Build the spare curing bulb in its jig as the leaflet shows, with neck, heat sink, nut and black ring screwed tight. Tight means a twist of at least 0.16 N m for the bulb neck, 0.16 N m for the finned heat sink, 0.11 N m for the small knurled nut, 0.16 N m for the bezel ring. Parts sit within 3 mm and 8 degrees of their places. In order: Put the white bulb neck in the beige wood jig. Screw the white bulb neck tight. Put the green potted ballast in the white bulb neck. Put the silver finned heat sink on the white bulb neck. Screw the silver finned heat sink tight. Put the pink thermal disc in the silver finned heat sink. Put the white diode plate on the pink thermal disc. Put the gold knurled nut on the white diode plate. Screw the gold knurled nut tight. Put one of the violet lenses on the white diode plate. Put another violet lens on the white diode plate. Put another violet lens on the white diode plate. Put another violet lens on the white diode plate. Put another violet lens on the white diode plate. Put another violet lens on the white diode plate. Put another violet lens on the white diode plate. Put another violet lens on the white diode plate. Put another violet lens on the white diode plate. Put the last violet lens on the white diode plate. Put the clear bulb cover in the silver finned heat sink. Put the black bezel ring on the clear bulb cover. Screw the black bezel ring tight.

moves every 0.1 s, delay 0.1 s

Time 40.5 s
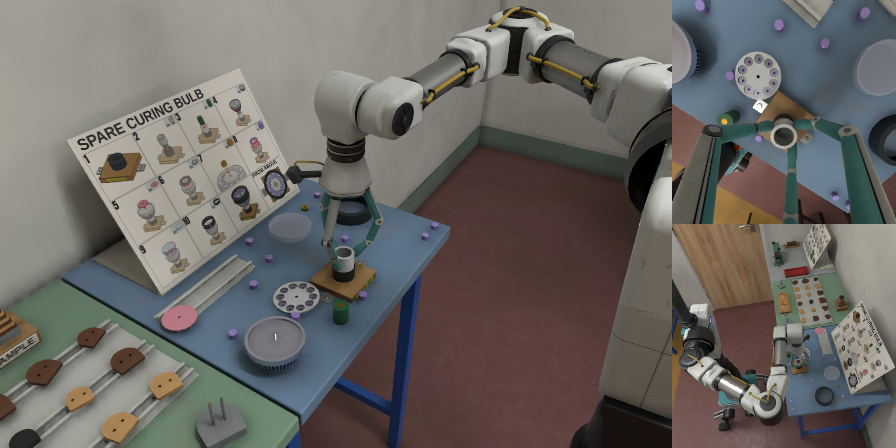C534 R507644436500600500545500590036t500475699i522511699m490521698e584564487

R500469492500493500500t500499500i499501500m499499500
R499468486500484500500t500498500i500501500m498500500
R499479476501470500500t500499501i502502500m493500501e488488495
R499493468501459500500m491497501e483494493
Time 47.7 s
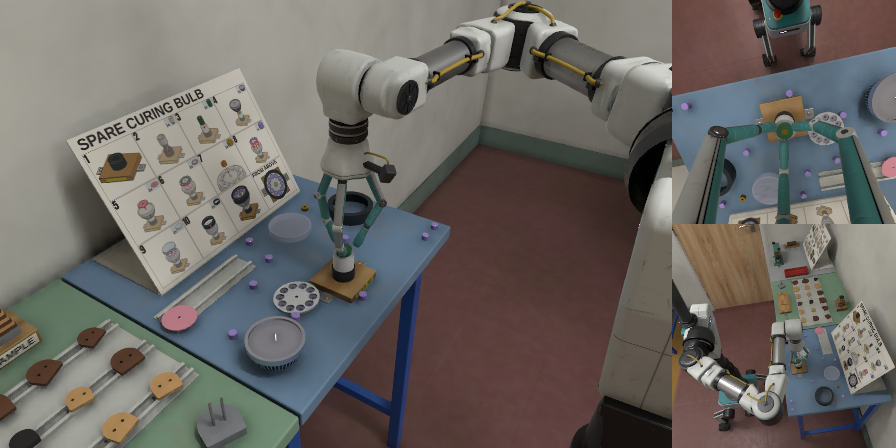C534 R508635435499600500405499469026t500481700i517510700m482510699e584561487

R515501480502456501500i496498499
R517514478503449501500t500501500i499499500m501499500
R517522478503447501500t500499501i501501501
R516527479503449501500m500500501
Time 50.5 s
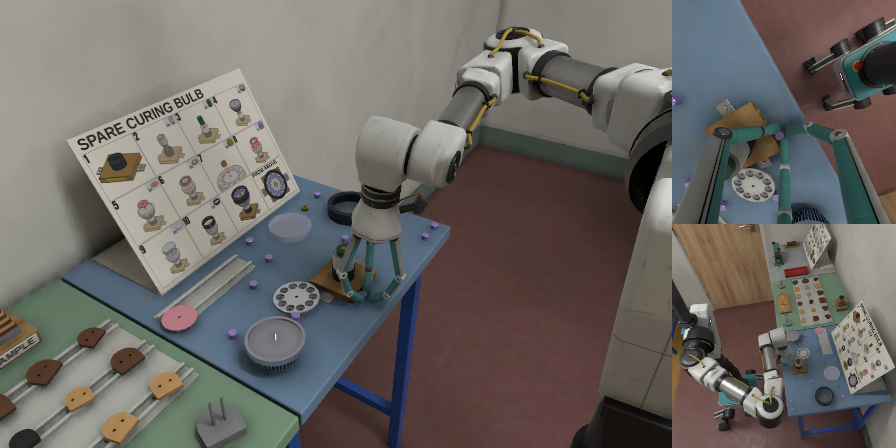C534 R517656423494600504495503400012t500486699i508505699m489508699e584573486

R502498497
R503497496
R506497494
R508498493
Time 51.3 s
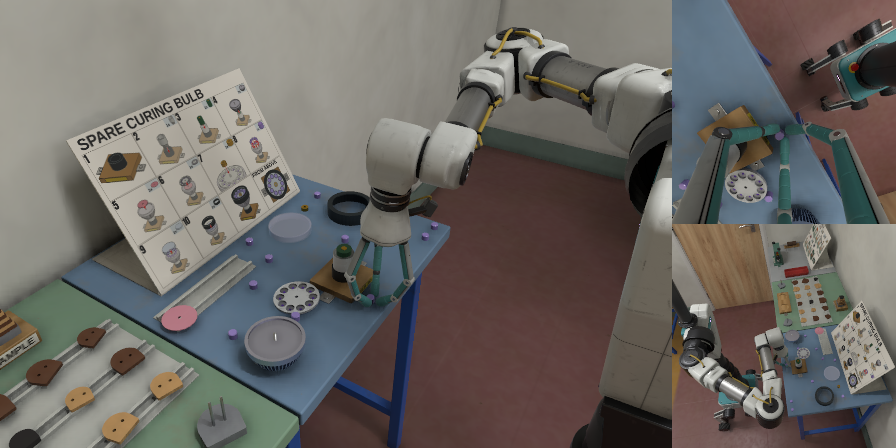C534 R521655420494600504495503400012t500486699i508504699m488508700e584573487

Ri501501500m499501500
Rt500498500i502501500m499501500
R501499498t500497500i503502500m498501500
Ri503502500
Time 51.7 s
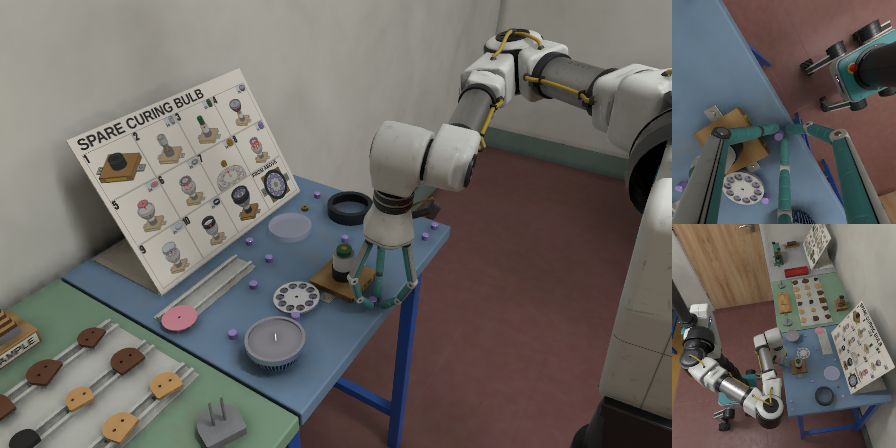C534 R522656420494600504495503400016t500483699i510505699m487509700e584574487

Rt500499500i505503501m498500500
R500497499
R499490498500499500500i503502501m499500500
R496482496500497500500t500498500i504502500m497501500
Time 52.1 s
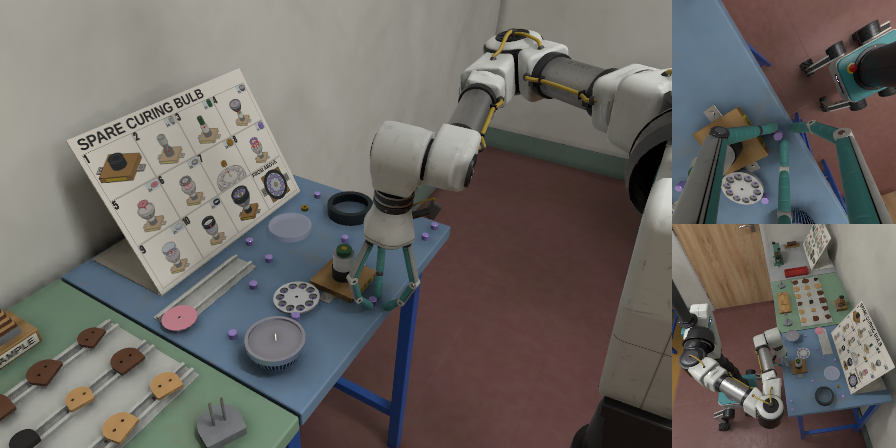C534 R522655419494600504495503400022t500482699i514508700m485509700e584573487

R486477489500489499500t500492500i508505500m493504500e485483495
R475476481501481498500t500487500i512507500m488506500e470481489
R464478473501473498500t500484500i514508500m486508500e458482482
R459481469501468497500t500483500i515509500m485509500e454486478
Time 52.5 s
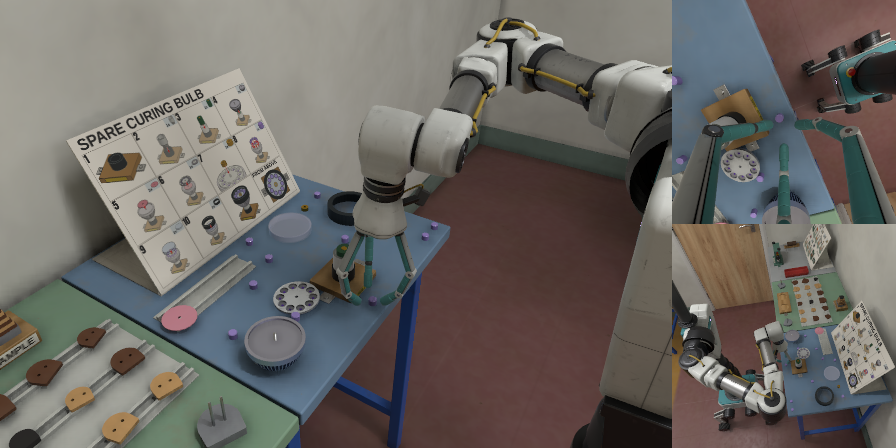C534 R515647415495600503514504401049t500469699i526515700m474515700e575567483

R456484467500465497500t500483500i515509500m485509500e454489474
R455486466500464498500t500483500i515509500m484509500e456491472
R455488466500464498500t500483500i515509500m484509500
R455489466499465498500i511506500
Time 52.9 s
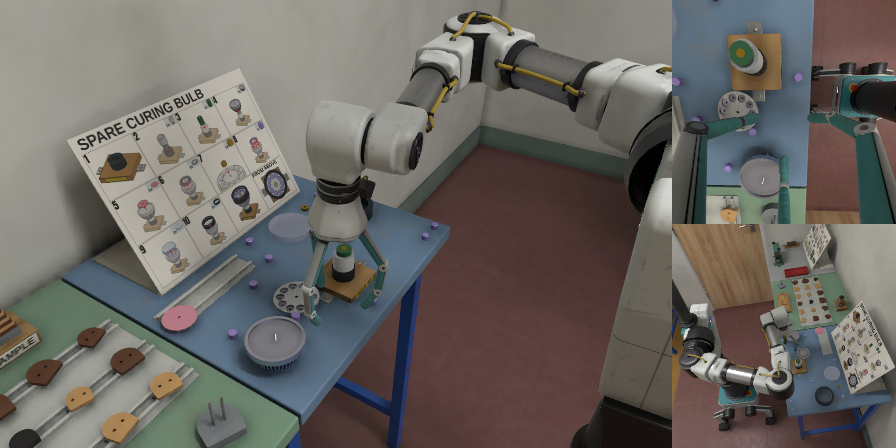C534 R499642404498600502554503416093t500446699i545527700m454526700e558563473

R456491467499465498500
R458493469499467499500
R466497474499472499500
R475500481500480500500
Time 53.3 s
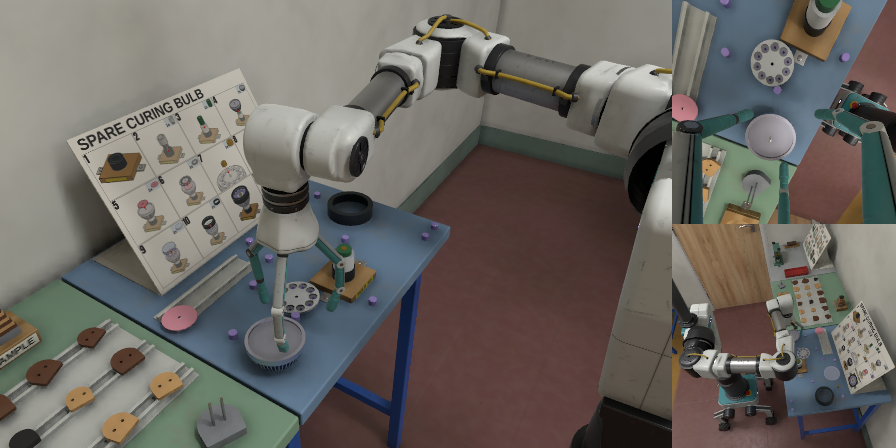C534 R483640392501600500584499446106t500441699i551530700m449530700e545563462

R486501489500488500500
R494500495500495501500
R499499498
hold
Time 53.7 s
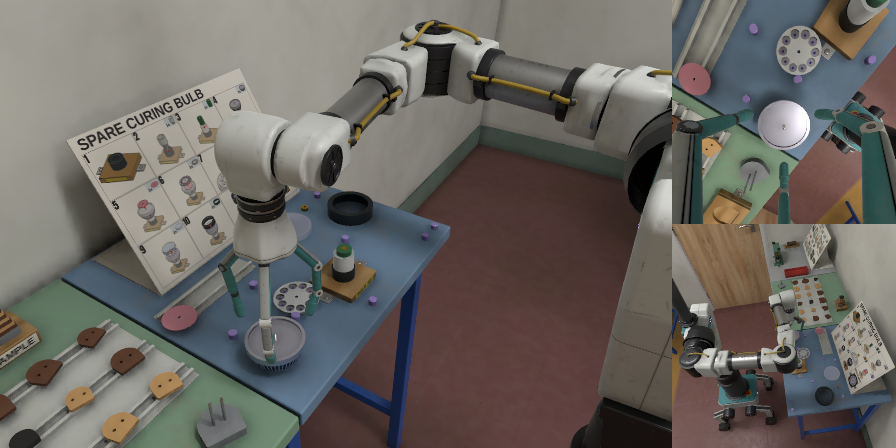C534 R481641391500600500588500452106t500441699i551530700m449530700e542564459

hold
R500506499
R500513499
R500519499
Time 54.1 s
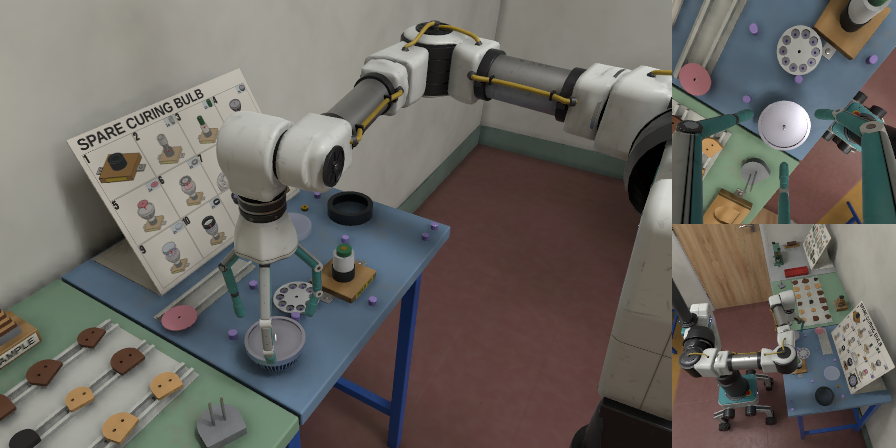C534 R481643391500600500588500452106t500441699i551530700m449530700e542565459

R500518499t500503500i498499500m502499500
R500513499t500505500i496498500m504498500e500505500
R501507499t500505500
Rt500505500i496498500m504498500
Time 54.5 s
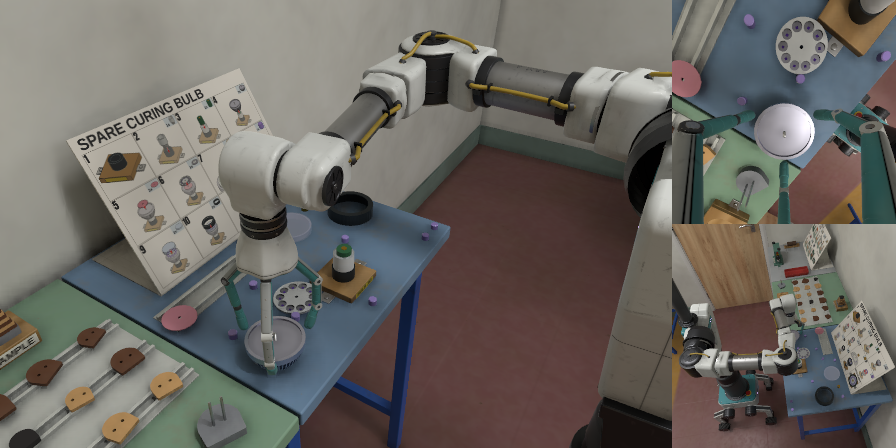C534 R481648391500600500588500452097t500446699i548528700m452528700e542567459

Rt500505500i496498500m504498500
Rt500505500i496498500m504498500
Rt500505500i496497500m504497500
Rt500500501i496497500m504497500
R501498499t500501500i499499500m501499500
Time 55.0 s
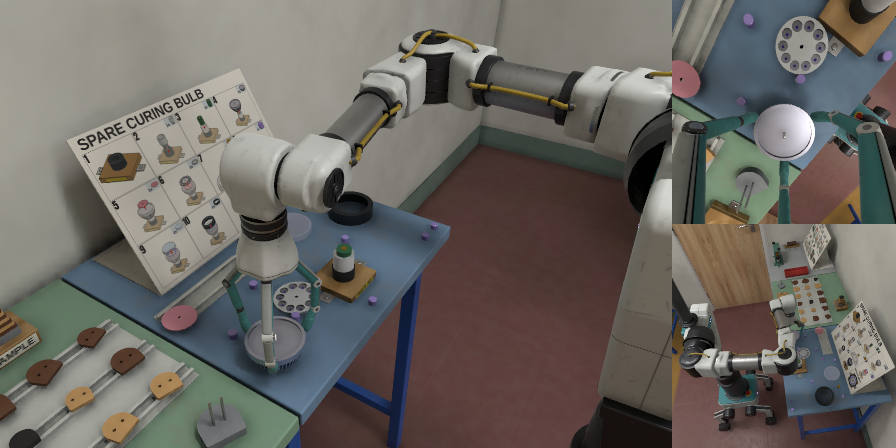C534 R481648391500600500588500452089t500449700i544525700m456525700e542567459

R501489501500498500500t500506499i494496499m506497499
R503477505500496500500t500508499i493496499m507496499
R509466515500489500500
R517461527500481500500i492496499
R523463538500473500500m507496499
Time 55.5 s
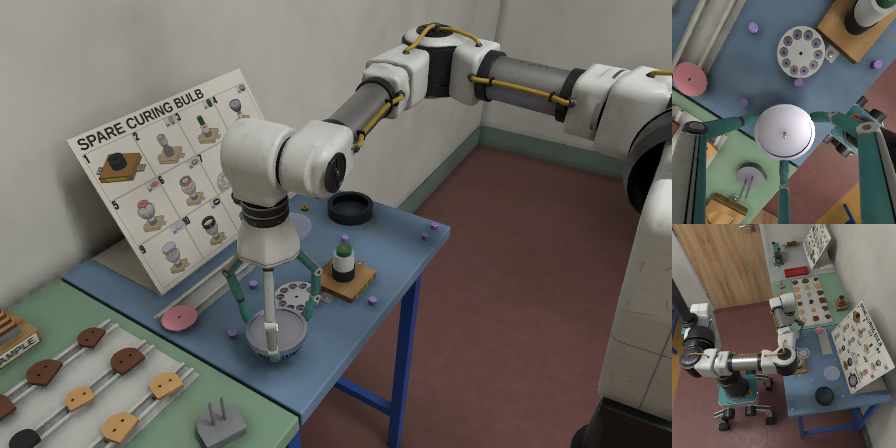C534 R482641394500600500591500459087t500451699i544526700m456525700e546562463

R526467544500469500500
R528473547500467500500e541488533
R529477548501466499500e543491532
R529481549501466499500e545493530
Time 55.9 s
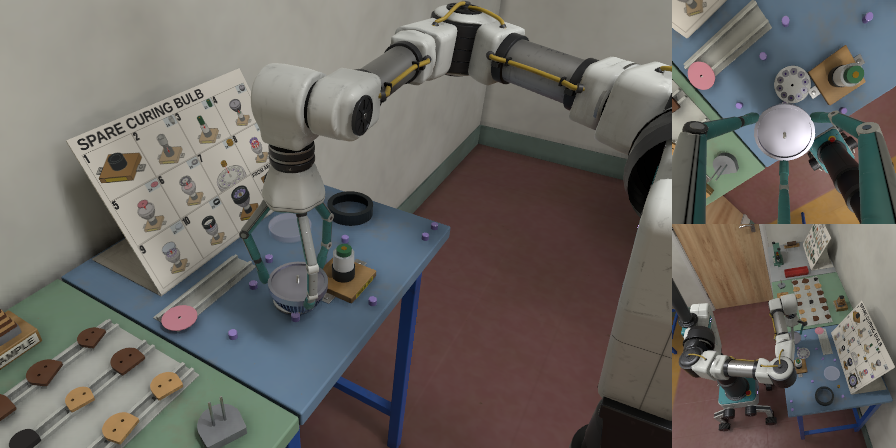C534 R492630410499600499600501495087t500451699i543526699m456525699e560558475

R529484548501465499500e546497528
R529489549500465499500e548500526
R527494546500467500500e547503523
R522501536500474500500
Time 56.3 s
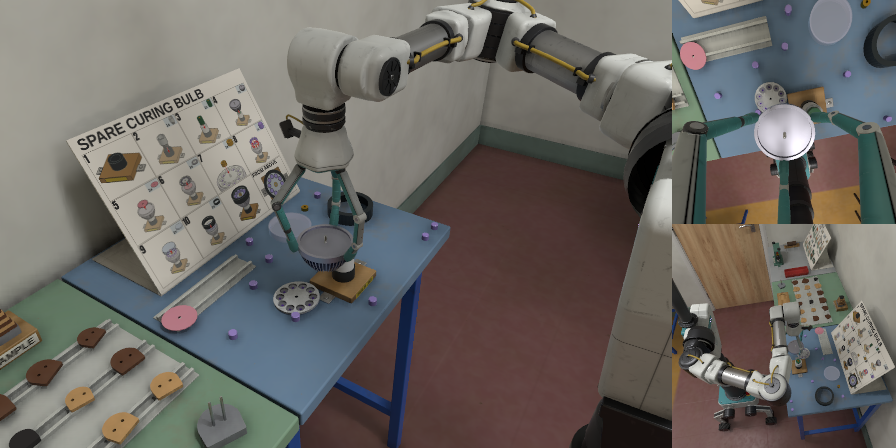C534 R502625427500600500593500536087t500451699i543526699m456525699e577557484

R515507525501482500500
R508507512501490499500
hold
Rt500505500i493495500m508497500
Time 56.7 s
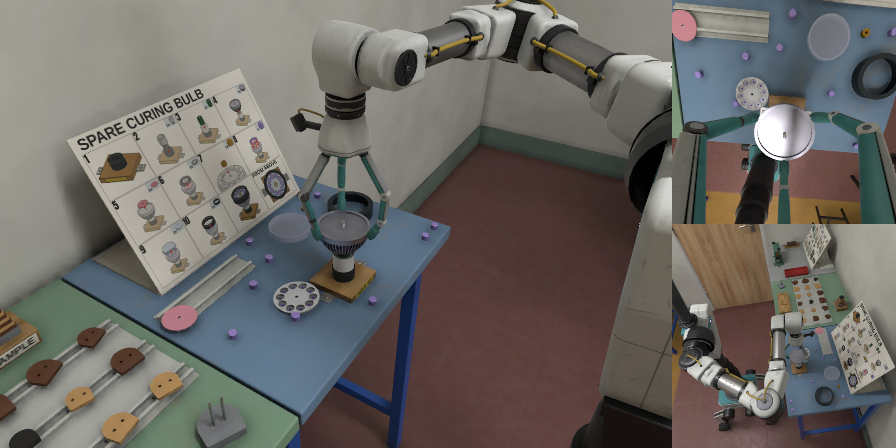C534 R507627436500600500584500555087t500451699i543526699m456525699e583559486

hold
hold
R500502499
R500506499500499500500
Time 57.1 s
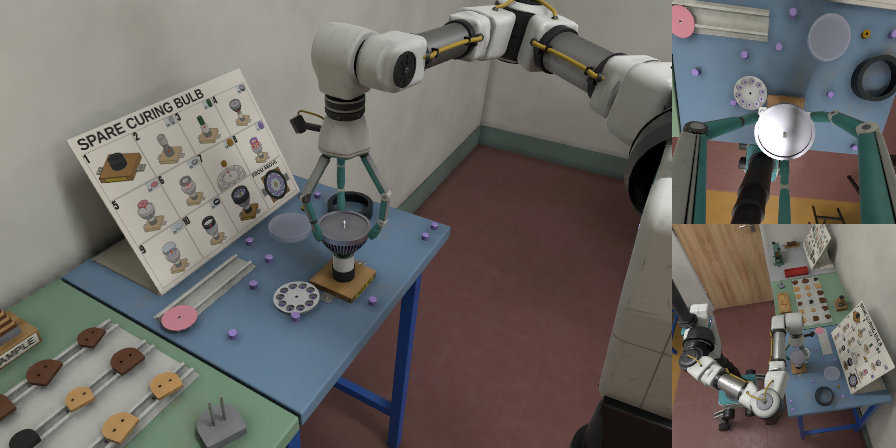C534 R507628436500600500583500555087t500451700i544525700m457526700e583559486

R500508499
R500508499499501499500
R500506499500508499500m506495499
R500504499500516500500
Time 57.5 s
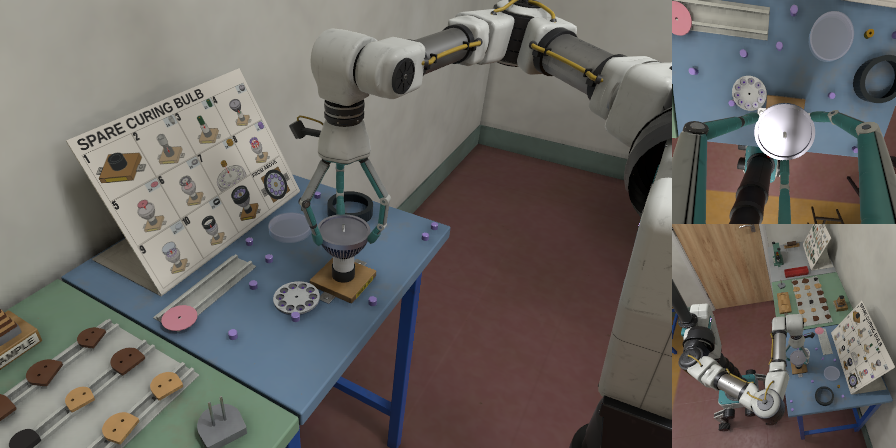C534 R507631436501600499584500555087t500451700i544525700m457526700e583561486

R500501498500524500500
R500500498500531500500
R501501498500537500500
R501501498500543500500e505498502
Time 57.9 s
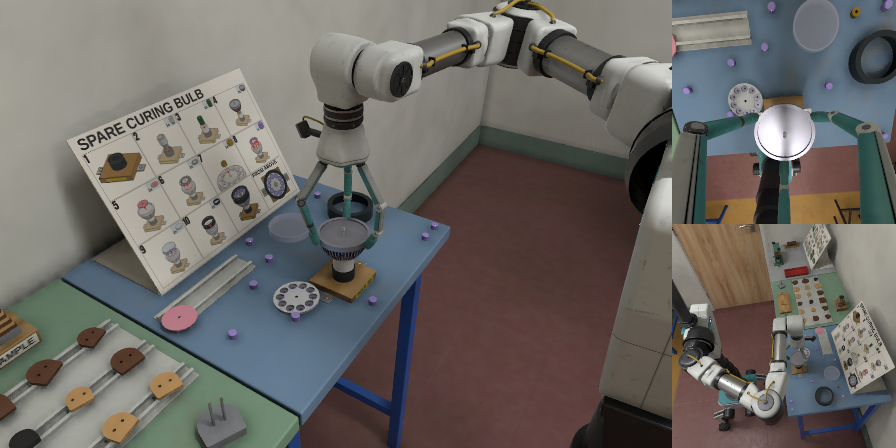C534 R507631436501600499596499528087t500451700i544525700m457525699e583562486

R502499499500549500500
R502498500500554500500
R501499500500560500500
R501499500501565500500t500506499i492497499m507497500e505498502
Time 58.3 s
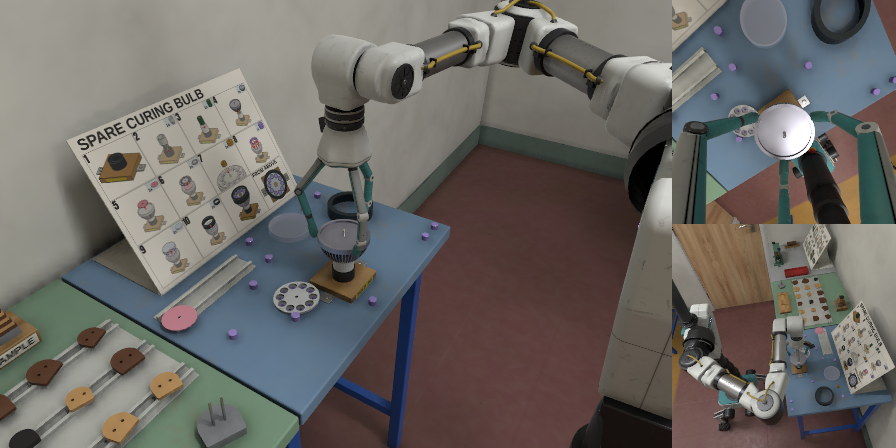C534 R507632436500600499595499470087t500450700i544525700m456525699e584561487

R500499500501570500500
R500499500500572500500
R500499499500574500500e503497501
R501499498500574500500
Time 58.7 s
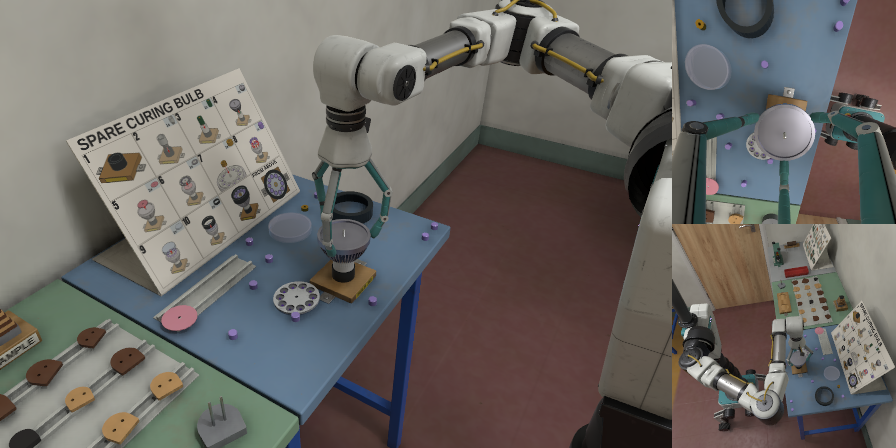C534 R507632436499600499542500409087t500452699i544526700m456526700e585560487

R501499497500574500500
R501499497500573500500e501498500
R501499498500574499500
R501499498500574499500
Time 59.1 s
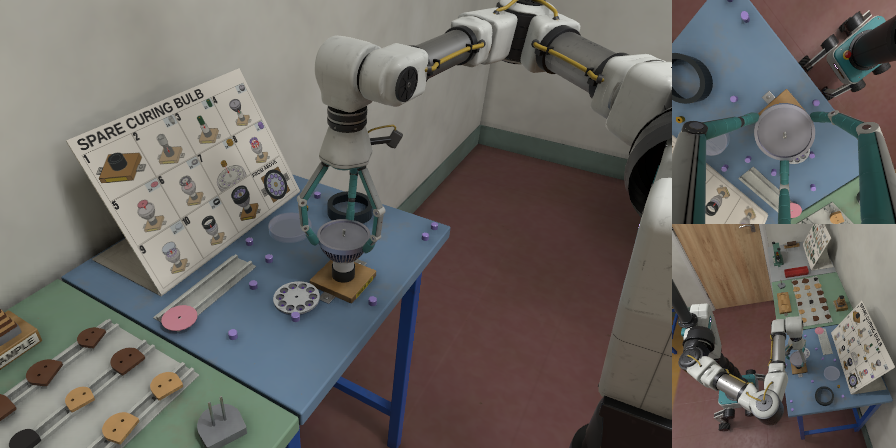C534 R507632436499600500456499410087t500451699i544526700m457526700e584559487

R500499498500574499500e500497500
R500499498500574500500
R500499498500574500500
R500499498500574500500e501497500
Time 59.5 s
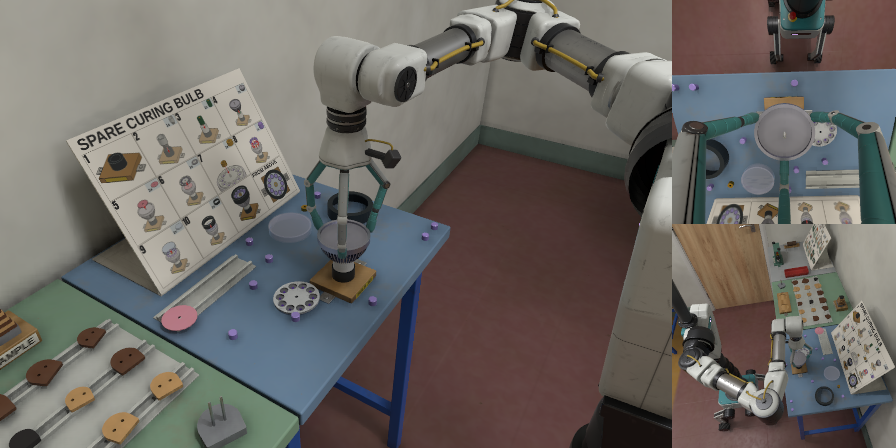C534 R507632436500600500401500489087t500451699i544526699m456526700e584558486

R500499498499573500500
R500499499500574500500
R500499499500574500500e503497501
R500499499500574500500
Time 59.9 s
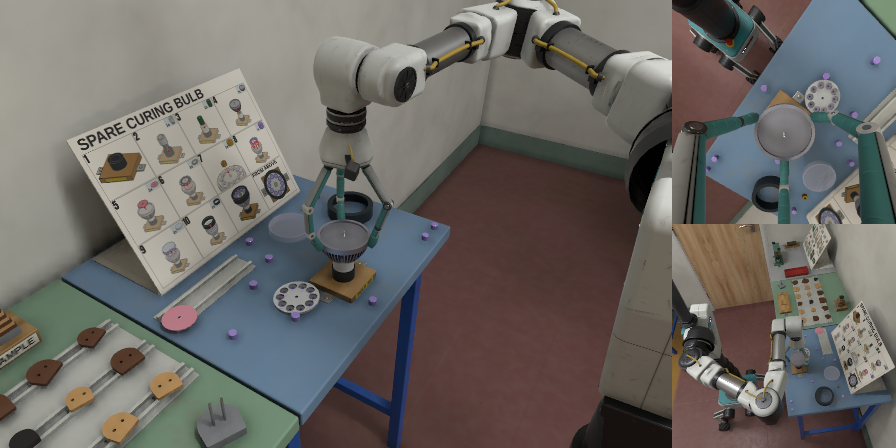C534 R508632436500600500428500570087t500451699i544526699m457526700e584557486

R500499499500574500500
R500500499500573500500t500504500i494497500m505497500e503496501
R500500499500570500500t500501500i498499500m502499500
R500499499500563500500t500499500i501500500m499500500
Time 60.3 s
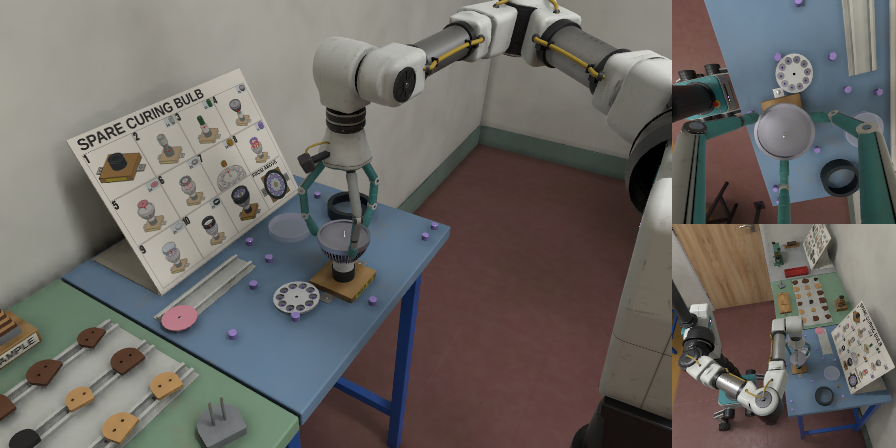C534 R507633436500600500507500600088t500450699i544525700m456525700e584555486

R500499499500543500500t500499500i501501500m499501500
Rt500498500i502501500m498501500
Rt500498500i502502500m498502500
Rt500495500i504503500m496503500
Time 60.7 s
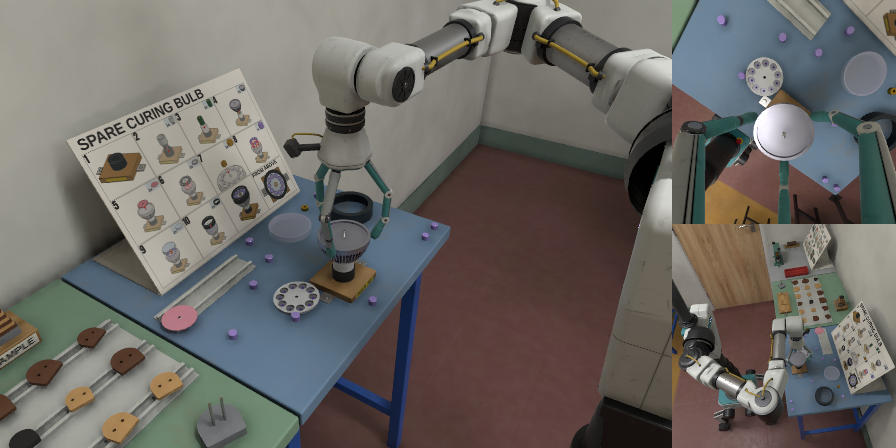C534 R507633436500600500543500590092t500448699i546526700m455526700e584555486

Ri503502500m497502500
hold
R501499498500495500500m499500500
R501499498500483500500
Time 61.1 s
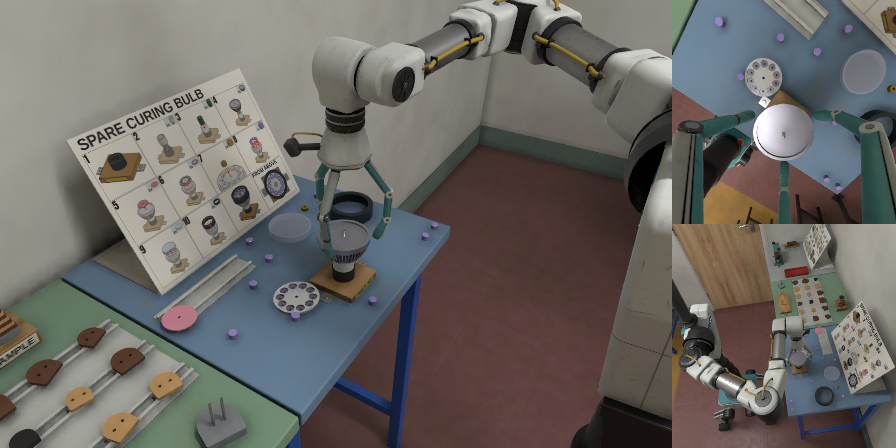C534 R507633436500600500543500590100t500444699i549528700m452529700e584555486

R501499499500466500500e501501500
R500499499500448500500
R500499499500435501500
R500499498500429501500e502504501
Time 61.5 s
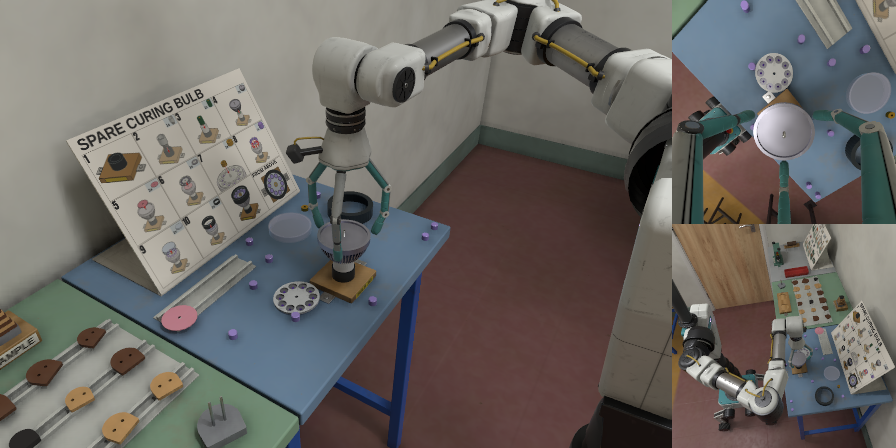C534 R507633436500600500501500600100t500444699i549528700m451528700e584556486

R500499499500427500500
R500498499500426500500
R500499498500426500500e500504500
R501499499500426500500
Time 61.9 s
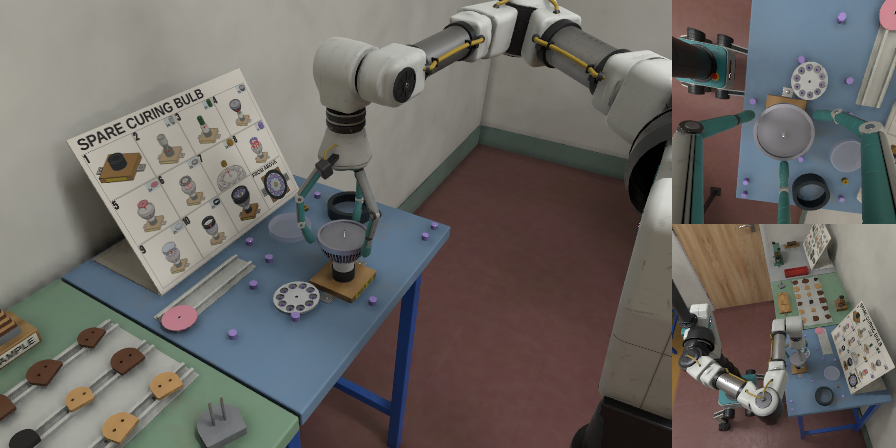C534 R507633436500600500424500565100t500444699i549528700m451528700e584557486

R501499499500426500500
R500499499500426500500e501505501
R500499499500426500500
R500499498500426500500
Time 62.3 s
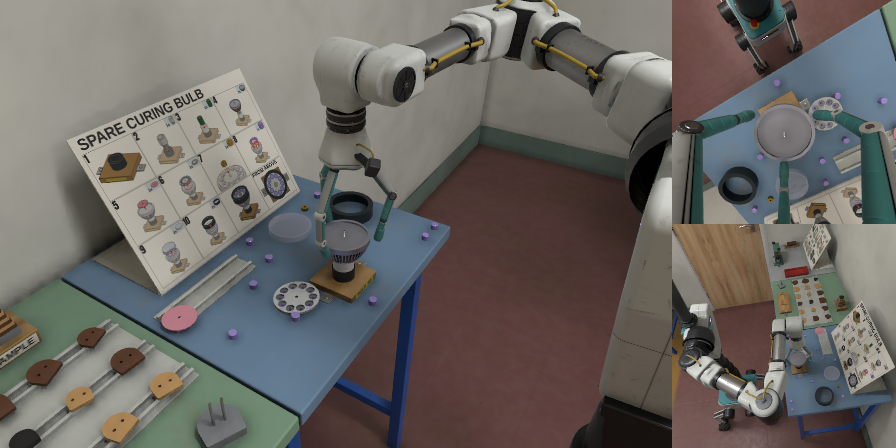C534 R507633436500600499402500482100t500444699i549528700m451528700e584558486

R500498498500426500500e500503500
R500499498500426501500
R500499499500426501500
R501499499500426501500e501503500
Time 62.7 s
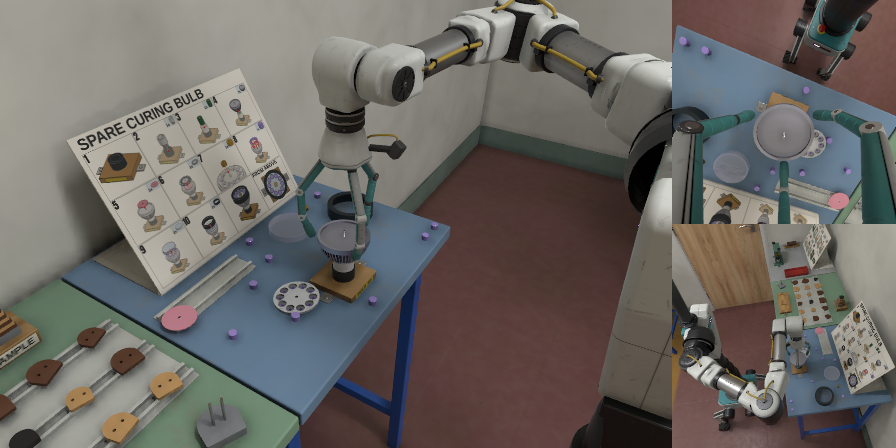C534 R507633436500600499452499412100t500444699i549528700m451528700e584560487

R500499499501426500500
R500498499501426500500
R500499498501426500500e501503501
R500499499500426500500
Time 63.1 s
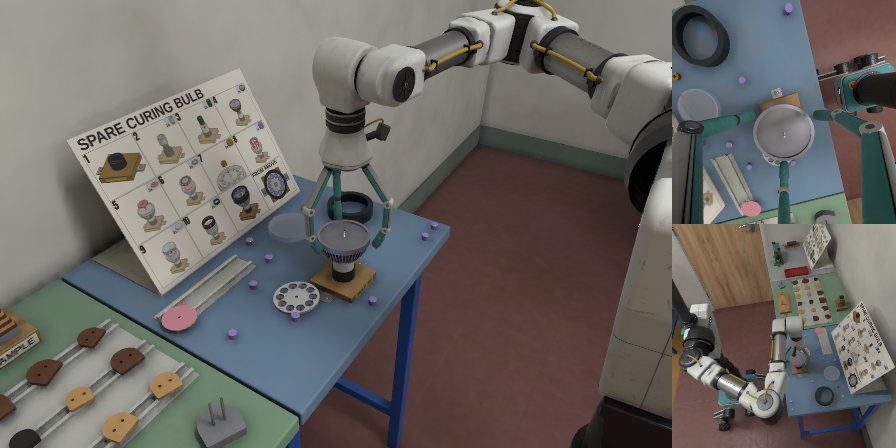C534 R507633436500600500538500408100t500444699i549528700m451528700e583560486

R501499498500426500500t500505500i496497500m504497500
R501499498500426500500e504503502
R501499498500432500500t500505500i496498500
R500499499500443500500t500505500i496498500m504498500
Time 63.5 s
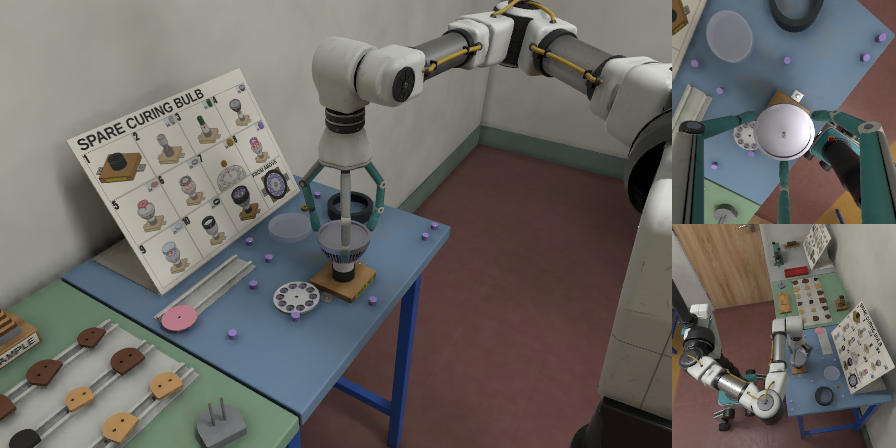C534 R507633436500600500598500481091t500448699i545526700m455526700e583561487

R500499499500465500500t500501500i496498500m504498500
R500499499500495500500i499500500m504498500
R501499499500525500500t500504500i496497500m504498500
R500499499500550500500t500507499i493495499m507496499e503497501
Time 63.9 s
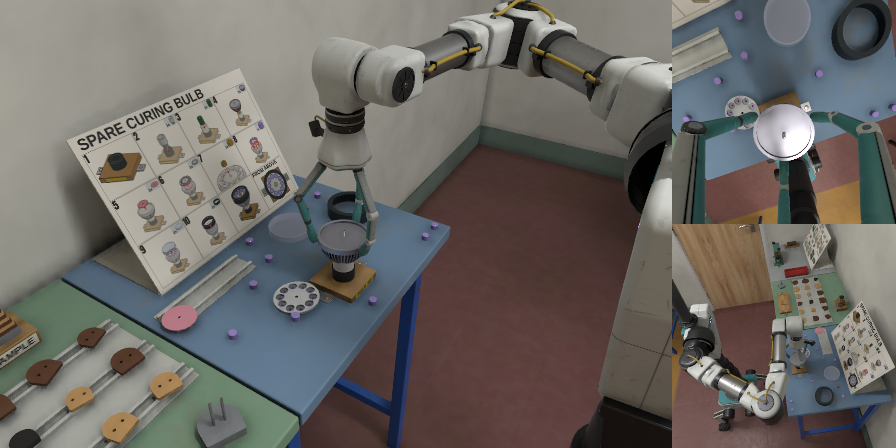C534 R507633436500600500600500506089t500449699i544526700m456526700e583562487

R500499499500565500500t500507500i492496499
R500499499501572500500m507495499
R501499498501574500500m507494499e501498500
R501499498500574500500
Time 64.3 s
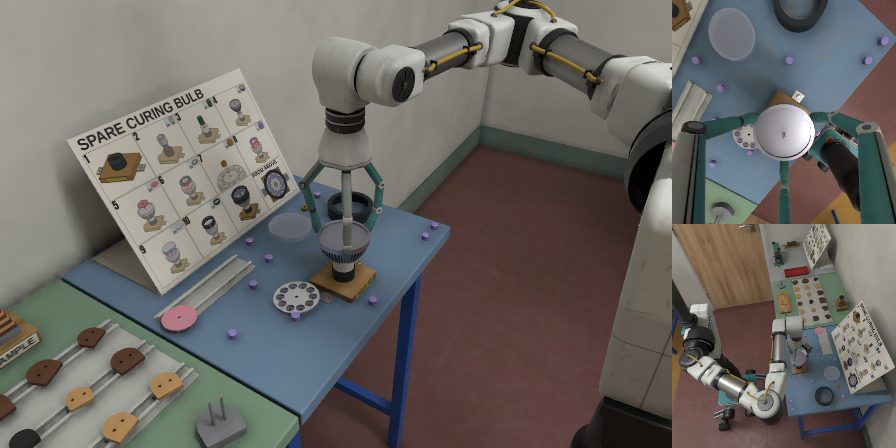C534 R507633436500600500577500436087t500450699i543525699m457526699e583561487

R500499498500574500500
R500499499500574500500e503497501
R500499499500574500500
R500499499500574500500
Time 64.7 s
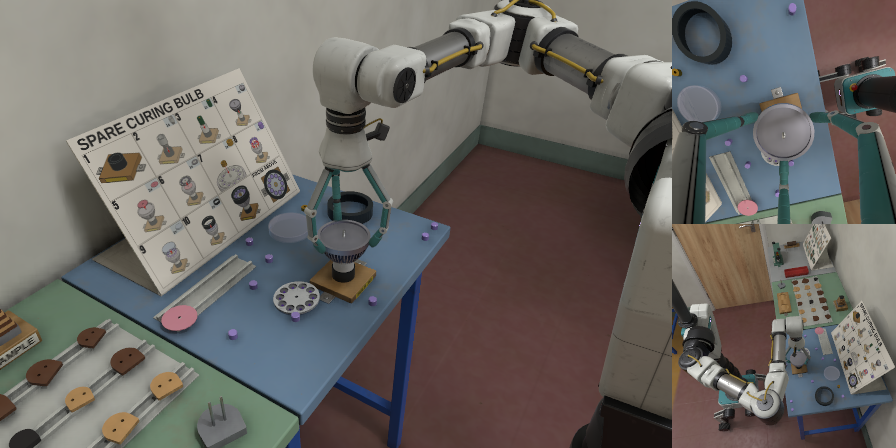C534 R507633436500600500498500400087t500450699i543525699m457525699e584559486

R501499499500574500500e503497501
R500499499500574500500
R500498499500574500500
R500499499500574500500e503496501
